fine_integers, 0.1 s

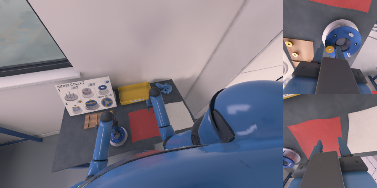R 430 -259 117, 0 1 -100, -15 -99 -1, 54. L 399 71 81, 0 2 -100, -97 24 0, 39. Base. Camera 97 -28 876, 54 -22 -81, -38 -92 0
42995,-25936,11700,-31269,2398,-67,5380,39852,7095,8084,-19360,24601,184,3941,0,0,0

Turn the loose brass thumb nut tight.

43007,-25932,11696,-31269,2398,-66,5380,39875,7093,8057,-23627,20575,215,3941,0,6,1
